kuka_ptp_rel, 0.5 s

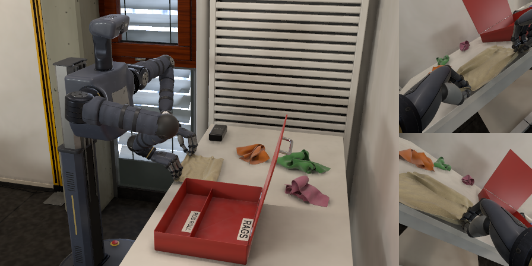R joints 83 -8 -136 126 -163 108 -30, 346 38 825, 37 13 -92, 93 3 38, 0, tips 15 44 122, 21 55 126, 4 53 124, -13 49 122, -28 51 110. L joints -3 91 -64 138 -58 -41 131, 321 257 825, 32 -29 -90, -91 15 -38, 0, tips 15 -42 123, 21 -53 126, 4 -49 125, -13 -47 121, -28 -49 109. Torso joints 680. Base. Camera 1031 -1624 1747, -31 87 -38, 94 33 0

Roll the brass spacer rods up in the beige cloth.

R: PTP_REL {A1 7.89, A2 10.89, A3 11.99, A4 2.82, A5 10.71, A6 -13.99, A7 -11.53}
R: SET_index({index_x 0.1, index_y -1.1, index_z -0.7})
R: SET_middle({middle_x 0.6, middle_y -1.9, middle_z -0.4})
R: SET_ring({ring_x 0.0, ring_y -1.3, ring_z 0.0})
R: SET_little({little_x -0.2, little_y -1.8, little_z 0.0})
L: PTP_REL {A1 5.36, A2 5.86, A3 11.70, A4 3.62, A5 36.64, A6 11.08, A7 -18.13}
SET_torso({t1 -0.8})
